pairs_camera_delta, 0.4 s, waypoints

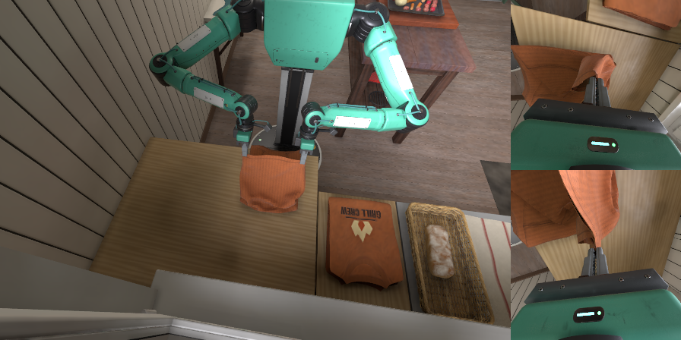R -43 -73 1037, -4 74 67, -15 66 -74, 3. L 193 -40 1016, -4 75 66, -15 65 -74, 3. Base. Camera 1871, -1 -51 -86

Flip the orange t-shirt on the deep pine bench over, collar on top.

R: position x=+3 y=-9 z=+11 rotation rx=-2.0 ry=-0.1 rz=+0.1 grip=-3 | L: position x=+3 y=-9 z=+11 rotation rx=-1.5 ry=-0.1 rz=+0.1 grip=+2 | base forward=+0 left=+0 turn_left=+0.0
